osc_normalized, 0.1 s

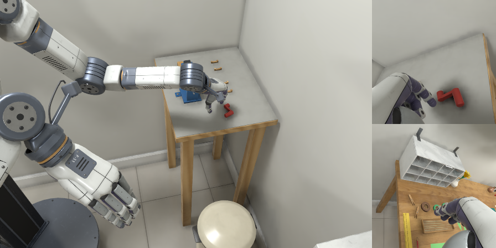R 519 -47 338, 0 0 -100, 100 0 0, 96, tips 15 -12 123, 21 106 124, 4 106 125, -13 107 122, -28 104 102. L 560 528 54, 2 4 -100, -40 -91 -5, 29, tips 15 -17 124, 15 -77 125, 6 -44 74, -10 -40 66, -21 -39 60. Camera 765 -264 886, -25 61 -76, 92 38 1

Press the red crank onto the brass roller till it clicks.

[0.000, 0.000, 0.000, 0.000, 0.000, 0.000, -1.00, 0.000, 0.000, 0.000, 0.000, 0.000, 0.000, 0.000, 0.000, 0.000, 0.000, 0.000, 0.000, 0.000, 0.000, 0.000, 0.035, 0.013, -0.002, 0.004, -0.006, -0.027, 0.40, 0.000, 0.000, 0.000, 0.000, 0.000, 0.000, 0.000, 0.000, 0.000, 0.000, 0.000, 0.000, 0.000, 0.000, 0.000]
